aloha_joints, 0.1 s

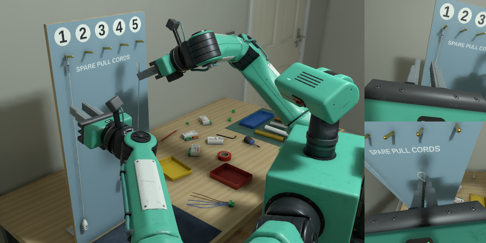R joints 130 11 -78 97 -112 100 82, 541 54 1303, 89 -1 -45, -1 -100 1, 6. L joints -14 109 42 130 -157 34 92, 561 296 1281, 94 -28 19, -28 -96 -1, 22. Torso joints 490. Base. Camera -20 916 1608, 42 -82 -40, -89 -45 0
[-0.247, 1.896, 0.736, 2.265, -2.736, 0.599, 1.603, 0.20, 2.274, 0.190, -1.356, 1.696, -1.955, 1.753, 1.430, 0.05, 0.490, 0.000, 0.000, 0.000]

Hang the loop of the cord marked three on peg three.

[-0.237, 1.893, 0.728, 2.263, -2.717, 0.591, 1.590, 0.20, 2.341, 0.072, -1.406, 1.526, -1.938, 1.771, 1.444, 0.06, 0.490, 0.000, 0.000, 0.000]
